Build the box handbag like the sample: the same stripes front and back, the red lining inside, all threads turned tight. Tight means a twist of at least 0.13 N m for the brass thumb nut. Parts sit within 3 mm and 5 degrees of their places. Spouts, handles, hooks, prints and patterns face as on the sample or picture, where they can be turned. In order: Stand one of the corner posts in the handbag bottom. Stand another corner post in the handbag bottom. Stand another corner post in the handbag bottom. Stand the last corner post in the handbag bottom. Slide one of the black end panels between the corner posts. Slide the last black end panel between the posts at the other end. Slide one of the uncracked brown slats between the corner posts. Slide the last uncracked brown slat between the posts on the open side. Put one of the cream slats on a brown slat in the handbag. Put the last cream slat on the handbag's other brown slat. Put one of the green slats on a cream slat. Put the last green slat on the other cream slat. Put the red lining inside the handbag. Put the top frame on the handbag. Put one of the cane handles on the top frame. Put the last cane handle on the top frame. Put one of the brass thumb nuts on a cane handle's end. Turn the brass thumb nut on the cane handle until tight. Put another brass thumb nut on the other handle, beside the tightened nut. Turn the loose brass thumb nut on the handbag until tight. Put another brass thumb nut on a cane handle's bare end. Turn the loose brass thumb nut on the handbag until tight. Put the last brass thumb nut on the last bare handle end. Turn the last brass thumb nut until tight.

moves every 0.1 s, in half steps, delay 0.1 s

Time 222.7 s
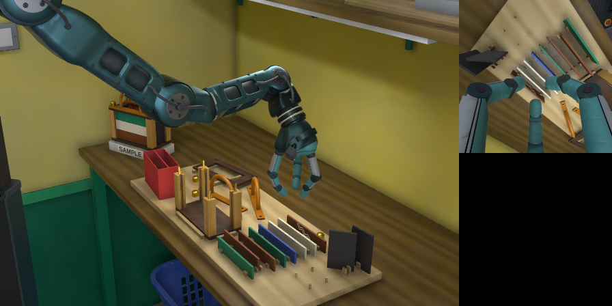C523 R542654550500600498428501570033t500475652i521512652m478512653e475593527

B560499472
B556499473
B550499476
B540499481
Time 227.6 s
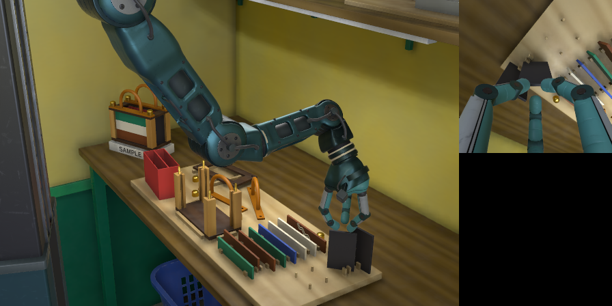C523 R561668542502600507431497573019t500482652i515509652m484509652e492607516

R500516502
R500528502
R500536502t500503500i498499500m502499500
R500532500t500505500i496498500m504498500
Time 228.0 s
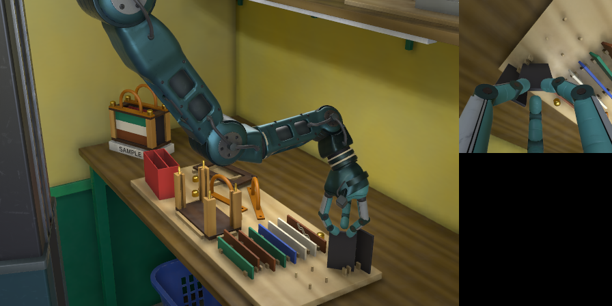C523 R561674543502600506431497573019t500483652i515509652m485509652e492607517

R500520500t500505500m504497500
R500510498t500505500i496498500m504497500
Rt500505500i496498500m505497500
R497502497t500499500i496498500m500500499
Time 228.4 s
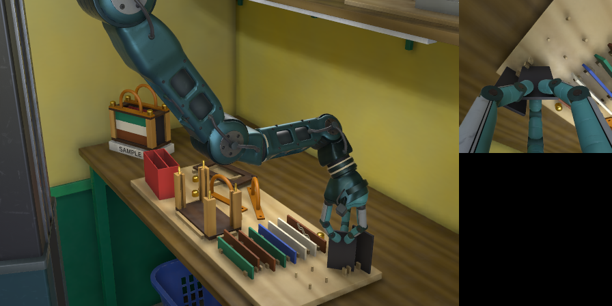C523 R561676543502600507431497573009t500488653i511507653m488507653e493607517

Ri495497500m500500499
Ri495497499
Ri494497499
Rt500506497i492496495m507496496
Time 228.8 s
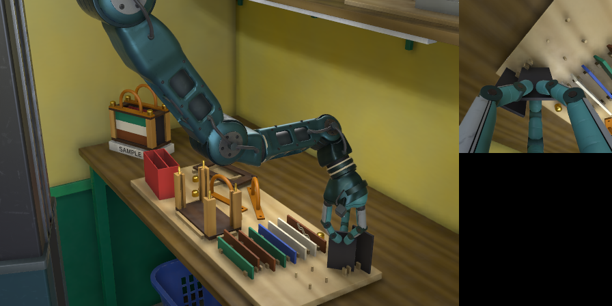C523 R561676542502600507431497573009t500486653i508505653m487508653e492607517

Rt500515492i482489486m519489488
Rt500522486i473484476m529483478
R502496500t500521487i472484475m530483477
R502486500
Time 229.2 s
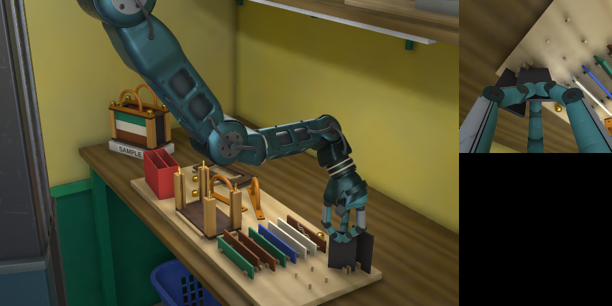C523 R561676542502600506431497573001t500493649i506503651m489506651e492607517

R500470502
R495442503500498500500
R487414507500496500500
R469406518500490500500
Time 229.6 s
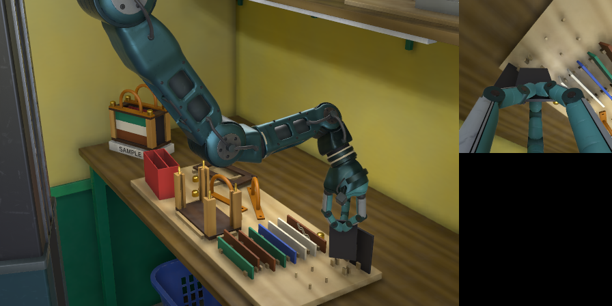C523 R560664543502600507430497572001t500493649i506503651m489506651e490608516

R451412529500484500500
R440420533498478500500
R435424539498476500500
R430430542500476502500
